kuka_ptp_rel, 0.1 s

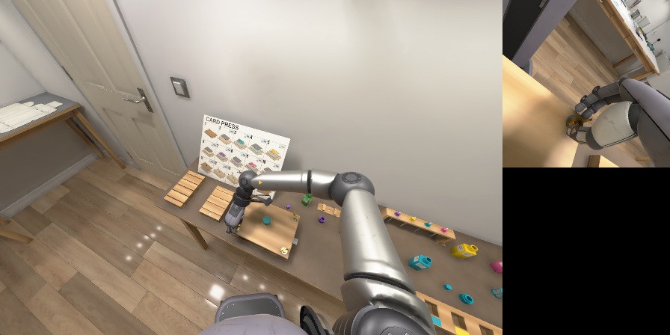R joints 84 27 71 91 124 63 89, 382 24 870, 0 0 -100, -76 65 0, 17, tips 13 24 104, 20 55 105, 5 54 105, -8 34 55. Torso joints 825. Base. Head -5 49. Camera 129 -8 1496, 66 -6 -75, -9 -100 0

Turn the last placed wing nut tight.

PTP_REL {A1 0.29, A2 -2.54, A3 0.30, A4 -2.45, A5 0.14, A6 5.17, A7 -5.86}
GRIP(19.7)
